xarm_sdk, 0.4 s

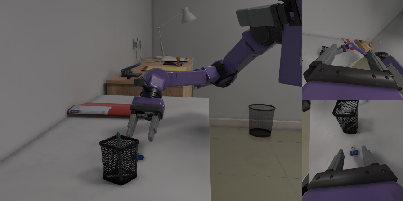R 491 -365 797, 60 44 -66, 59 -81 0, 55. L 514 53 1149, -8 -99 -7, -91 4 42, 94. Camera 1019 423 1119, -57 -79 -22, -81 59 0
right.set_servo_cartesian([491.0, -364.7, 796.6, 179.9, -48.3, 36.4])
right.set_gripper_position(497)
left.set_servo_cartesian([514.1, 53.5, 1148.7, 99.3, -64.9, -12.9])
left.set_gripper_position(850)

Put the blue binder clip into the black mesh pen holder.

right.set_servo_cartesian([510.8, -351.1, 756.1, 179.9, -48.3, 36.4])
left.set_servo_cartesian([514.3, 53.5, 1148.7, 99.3, -64.8, -12.9])
